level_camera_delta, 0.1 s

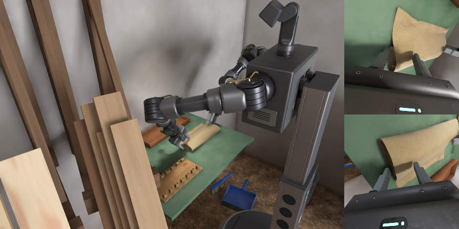R 205 927 1446, -39 82 -42, -56 -57 -60, 60. L 32 927 1252, 39 82 42, 56 -57 60, 60. Base. Camera 963, -2 51 86, 100 5 0

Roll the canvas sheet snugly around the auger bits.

R490500489500500500500 L511500511500500500500
